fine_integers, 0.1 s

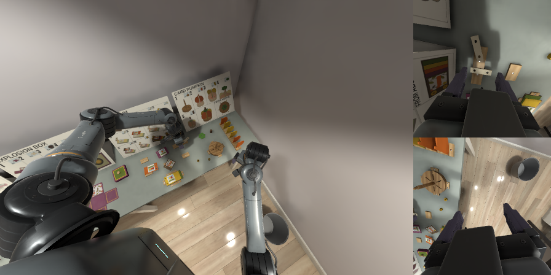R 463 5 226, 0 0 -100, 0 -100 0, 94. L 404 425 47, 0 0 -100, -44 -90 0, 66. Base. Camera 209 38 924, 35 27 -90, 62 -79 0
46329,509,22635,31414,1,2,9400,40432,42478,4653,-30604,7023,23,6644,0,0,0

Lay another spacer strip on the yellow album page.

46327,519,22637,31415,7,1,9400,40307,42634,4253,-30593,7010,13,6644,-6,25,0
